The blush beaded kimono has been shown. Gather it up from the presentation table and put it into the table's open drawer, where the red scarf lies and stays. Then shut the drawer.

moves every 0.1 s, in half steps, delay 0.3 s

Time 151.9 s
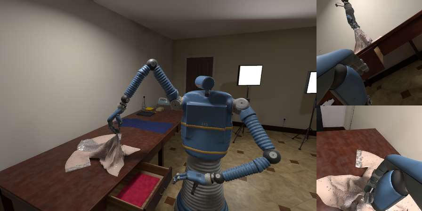C513 R402636600520598495402519490000t528567695i537592699m507592699r478588693e487485639 L553743544448584516580555476154t526518696i537333699m507332699r478331694e708655513

R562360450495498487500e597462451
R564358449495498487500e596468448
R564358449496498485500e592474451
R565358447496498485500e585480452
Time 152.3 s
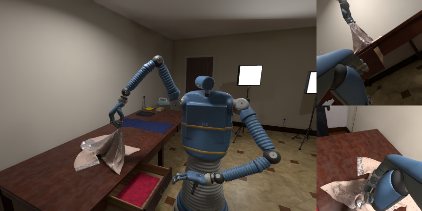C513 R409621595525597494403524490000t528567695i536592699m507592699r478588693e501478635 L553743544448584516580555476154t526518696i537333699m507332699r478331694e708655513

R568362446494498484500e580484452
R571364445496498485500e584490436
R576370443496498485500e585500414
R580374439496498485500i500485495e589510392
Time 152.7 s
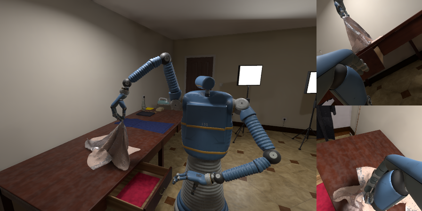C513 R418601587531595492405530490000t528567695i536592699m507592699r478588693e518472629 L553743544448584516580555476154t526518696i537333699m507332699r478331694e708655513

R587382433496498485500e590522377
R593386427495498487500e590530372
R594390423495498487500m500493497e580530396
R597392422495498487500r500499500e570524427
